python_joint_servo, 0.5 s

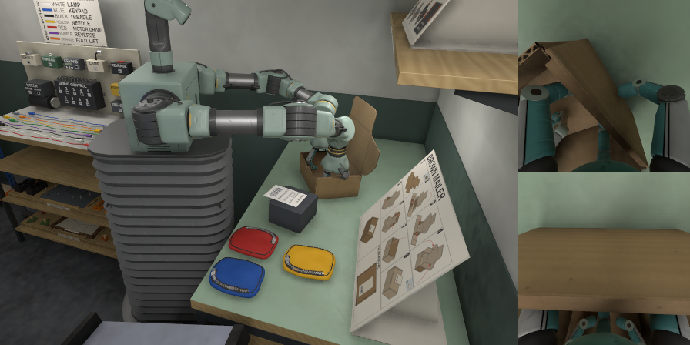R joints 93 6 -117 67 -95 73 58, 579 -8 3, 2 9 -100, -93 37 1, 20, tips 0 -18 133, 15 9 132, -15 9 133. L joints 83 26 -93 84 -124 97 126, 556 120 22, 1 -5 -100, -13 99 -5, 45, tips 0 30 133, 27 -16 134, -27 -15 133. Torso joints 310. Base. Camera 304 -1028 645, 1 87 -49, 100 -1 1
right.servo_j([1.629, 0.112, -2.040, 1.176, -1.651, 1.277, 1.015])
right.gripper.move(0.020)
right.move_thumb(0.000, -0.018, 0.133)
right.move_index(0.015, 0.009, 0.132)
right.move_middle(-0.015, 0.009, 0.133)
left.servo_j([1.454, 0.454, -1.617, 1.460, -2.165, 1.696, 2.196])
left.gripper.move(0.045)
left.move_thumb(0.000, 0.030, 0.133)
left.move_index(0.027, -0.016, 0.134)
left.move_middle(-0.027, -0.015, 0.133)
torso.move(0.310)
base.move(0.000, 0.000, 0.000)

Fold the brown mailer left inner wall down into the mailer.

right.servo_j([1.615, 0.115, -2.043, 1.178, -1.657, 1.261, 1.022])
right.gripper.move(0.030)
right.move_index(0.029, 0.016, 0.141)
right.move_middle(-0.016, 0.009, 0.133)
left.servo_j([1.449, 0.444, -1.629, 1.448, -2.174, 1.698, 2.196])
left.gripper.move(0.035)
left.move_thumb(0.000, 0.027, 0.133)
left.move_index(0.021, -0.012, 0.133)
left.move_middle(-0.021, -0.012, 0.133)
